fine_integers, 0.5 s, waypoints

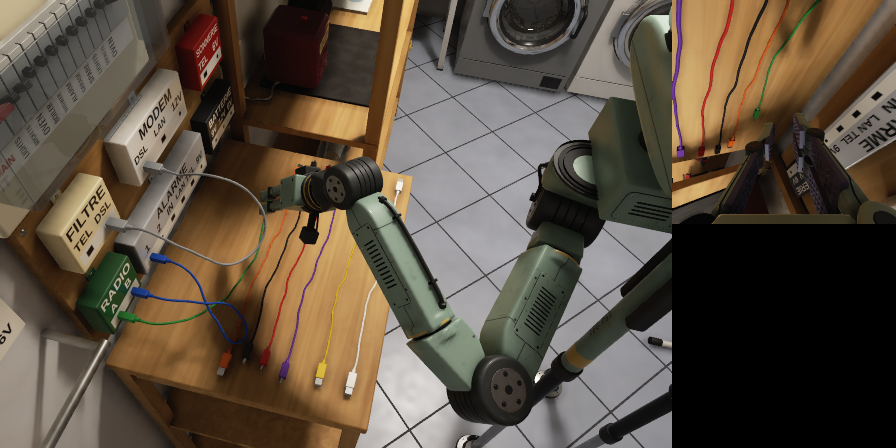R 748 66 142, 62 -29 -73, 76 46 46, 23. Base. Camera 540 638 873, 9 -60 -79, -97 -22 6
74790,6574,14241,13280,19929,1461,2298,0,0,0

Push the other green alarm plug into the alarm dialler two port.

78065,125,6952,17071,19629,-4700,2298,-6,8,2
